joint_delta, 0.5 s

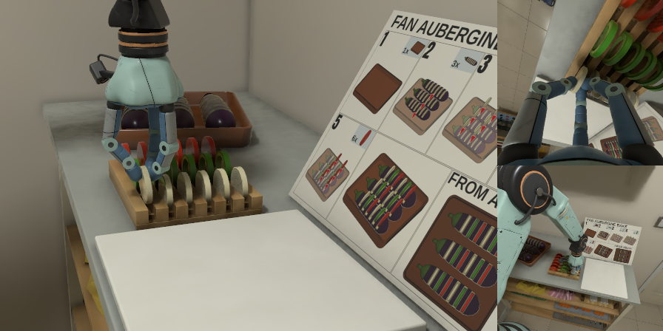R joints 25 28 111 5 35 -29, 406 -201 69, 0 0 -100, 100 0 0, 4, tips 0 -14 147, 7 5 145, -5 5 146. Torso joints 289. Base. Camera 246 -970 346, 34 88 -33, 93 -36 2

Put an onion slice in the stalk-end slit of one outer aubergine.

R438437473475587507496t500509495i492494495m508493494
